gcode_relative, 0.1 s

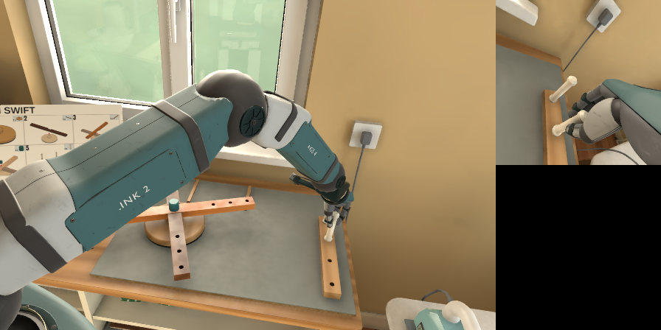R 725 -277 100, 0 0 -100, 91 -41 0, 9, tips 15 34 124, 24 58 126, 6 59 125. Base. Camera -17 -309 706, 79 30 -54, 40 -91 7

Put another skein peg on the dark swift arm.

G91 G1 X0.2 Y0.0 Z9.6 A0.0 B0.0 C0.0 S0.0
